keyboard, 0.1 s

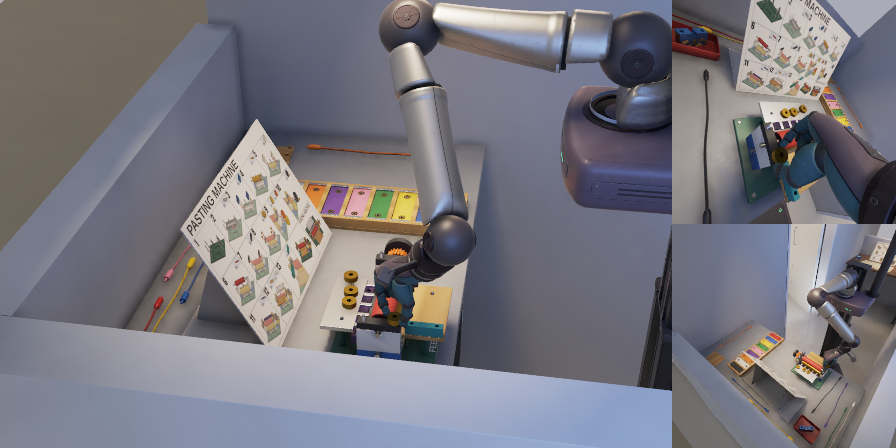R 71 1025 1298, 0 100 0, -57 0 82, 14, tips 11 27 124, 16 66 126, 6 45 63, -11 43 56, -22 42 51. Base. Camera 1156, -1 54 84, 100 3 0

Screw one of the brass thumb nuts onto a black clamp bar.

> a1 r17 w2 q1 z9 thumb 1 -1 0 index -1 1 0 middle 0 -1 3 ring 0 -1 2 little 0 -1 1
